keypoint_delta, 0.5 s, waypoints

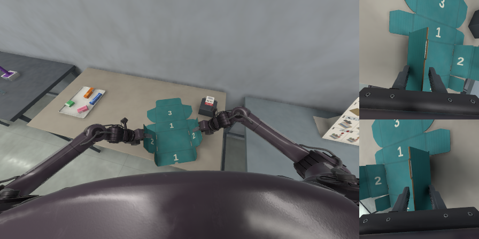R 111 669 328, -53 84 13, 85 51 13, 40. L -195 670 282, 46 84 28, 85 -51 13, 40. Base. Camera 789, 0 85 52, 100 0 0

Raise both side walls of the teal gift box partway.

R446485494527523503526506503 L553485510472524496473506495
